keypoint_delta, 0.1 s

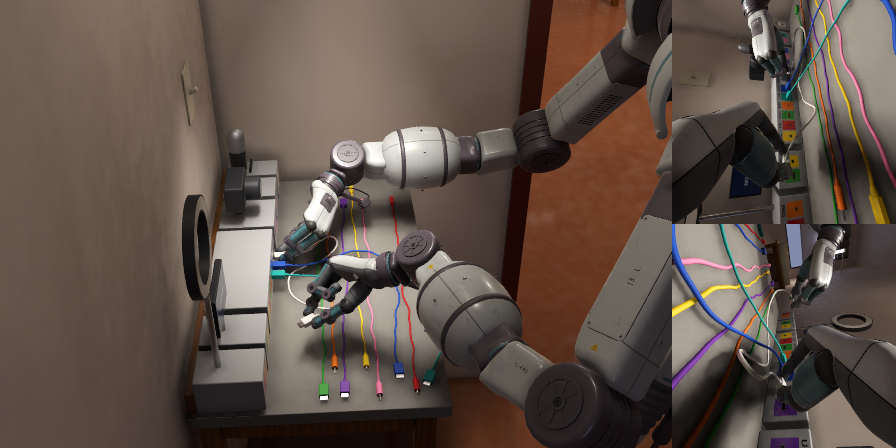R -150 1041 1398, -74 63 -21, 6 -25 -97, 1, tips 17 43 152, 25 73 155, 9 56 78. L -76 1002 1144, -68 64 -35, 53 11 -84, 3, tips 18 -41 153, 24 -75 155, 9 -56 79. Base. Camera 1084, -2 57 82, 100 4 0

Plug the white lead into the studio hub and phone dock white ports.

R492502499500499495500501503t508537484i506463481m500500500 L499501500498499503502500496t502493498i501507498m500500500 B500500500
